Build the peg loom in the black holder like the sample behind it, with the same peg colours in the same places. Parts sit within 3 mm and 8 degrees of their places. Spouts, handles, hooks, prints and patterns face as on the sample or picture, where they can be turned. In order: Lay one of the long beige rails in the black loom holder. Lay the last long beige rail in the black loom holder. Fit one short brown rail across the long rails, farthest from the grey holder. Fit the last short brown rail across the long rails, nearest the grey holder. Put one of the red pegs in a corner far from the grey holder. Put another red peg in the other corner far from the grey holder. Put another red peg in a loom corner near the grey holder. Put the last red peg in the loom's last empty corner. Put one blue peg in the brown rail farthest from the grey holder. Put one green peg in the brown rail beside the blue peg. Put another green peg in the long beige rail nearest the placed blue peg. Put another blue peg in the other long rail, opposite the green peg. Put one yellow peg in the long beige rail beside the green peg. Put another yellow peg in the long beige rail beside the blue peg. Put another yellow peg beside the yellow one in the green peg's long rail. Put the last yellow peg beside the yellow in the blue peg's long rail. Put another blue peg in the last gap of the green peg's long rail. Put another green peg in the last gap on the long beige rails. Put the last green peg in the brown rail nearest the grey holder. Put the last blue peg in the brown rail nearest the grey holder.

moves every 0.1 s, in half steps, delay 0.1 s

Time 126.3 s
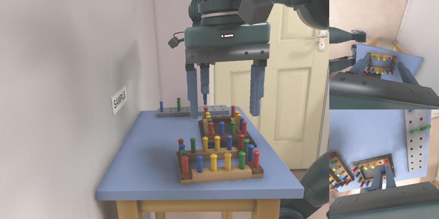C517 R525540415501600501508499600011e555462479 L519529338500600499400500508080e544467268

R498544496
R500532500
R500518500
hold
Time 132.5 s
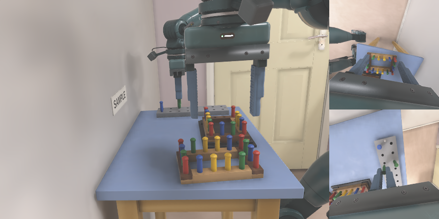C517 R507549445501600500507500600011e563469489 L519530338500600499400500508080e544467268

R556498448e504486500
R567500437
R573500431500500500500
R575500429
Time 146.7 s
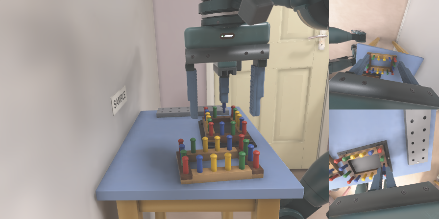C517 R538548418501600500508500600011e559465485 L519530338500600499400500508080e544467268

hold
hold
hold
R500502502502498500500
R500504502
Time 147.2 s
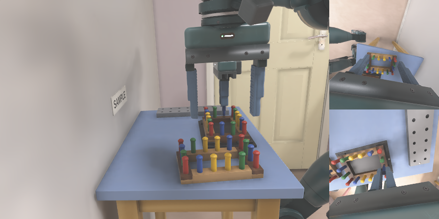C517 R538550418501600500508500600011e559466485 L519530338500600499400500508080e544467268

R500508502
R500508500
hold
hold
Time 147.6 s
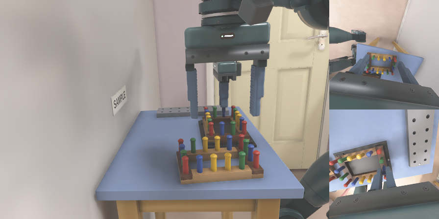C517 R538551418501600501507499600011e559467484 L519530338500600499400500508080e544467268

R500500500
hold
R500502500
R500506500
R500510500
R500516502
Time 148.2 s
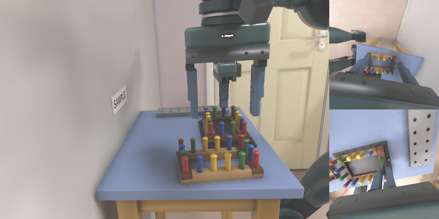C517 R538552418501600501507499600011e558467484 L519529338500600499400500508080e544467268

R500520502
R500522502
R500524502
hold
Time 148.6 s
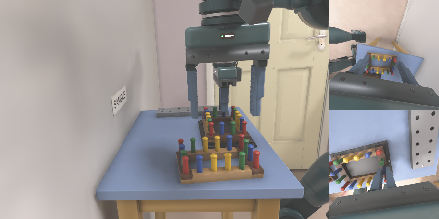C517 R538555418500600500507500600011e558469484 L519529338500600499400500508080e544467268

R502516504500500498500
hold
hold
R500508502e496496496
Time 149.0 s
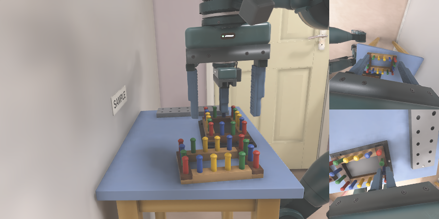C517 R538555418501600500507500600011e558469484 L519530338500600499400500508080e544467268

R500502502500500498510
R500500500500500500505
R500496500
R500480500
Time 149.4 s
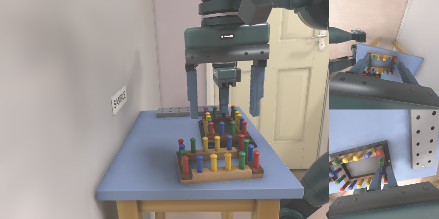C517 R538555418501600500507500600016e558468484 L519530338500600499400500508080e544467268

R500462502
R500440506
R499428514500500500540
R493446540500500500540
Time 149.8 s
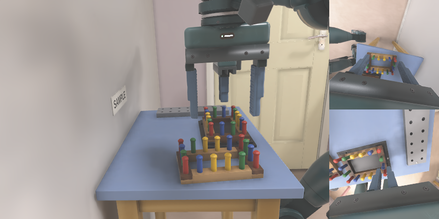C517 R538545419501600500507500600016e560465485 L519529338500600499400500508080e544467268

R489474567500500498540
R488492591500500498540e569508549
R485498603502500500540e575512549
R485500601502500500534e571522543
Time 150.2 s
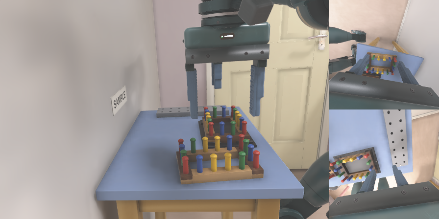C517 R536539435501600500507500600051e573463495 L519530338500600499400500508080e544467268

R487500593e562522532
R491500570e545514521
R495500542e523508510
R497500518e512500505
